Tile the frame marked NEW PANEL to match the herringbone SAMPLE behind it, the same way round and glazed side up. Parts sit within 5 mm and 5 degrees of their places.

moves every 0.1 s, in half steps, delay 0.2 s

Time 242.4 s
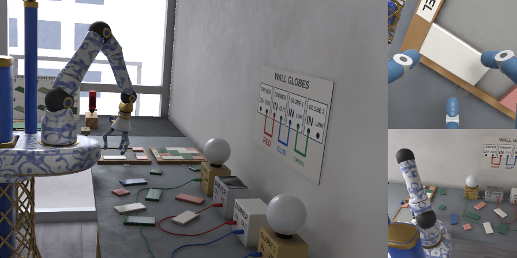C513 R429646753484599494594517528076t500452647i539522647m461523647e407516727

R638494495503486495500
R643502494503484495500
R646502493503484493500
R646502493504484491500
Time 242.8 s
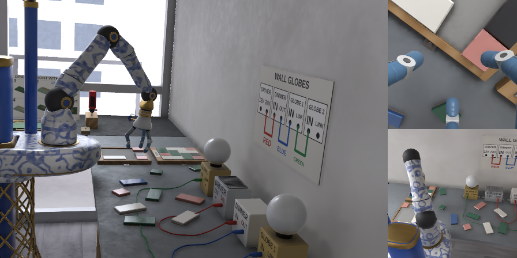C513 R454643752487599494592514536075t500455647i539522647m461523647e415520726

R645504494504484491500
R645508494505484494500
R643514494505484494500
R630524494505486494500
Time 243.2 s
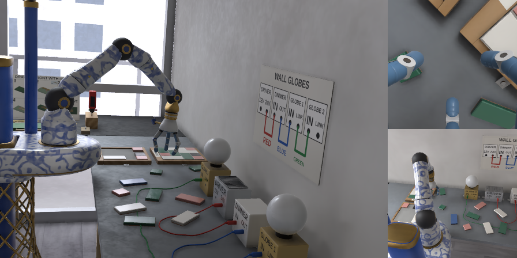C513 R486644750492600495587510548074t500455647i539522647m461523647e430531725

R611532496503488493500
R586536497503492493500
R561536498504494495500
R535528501
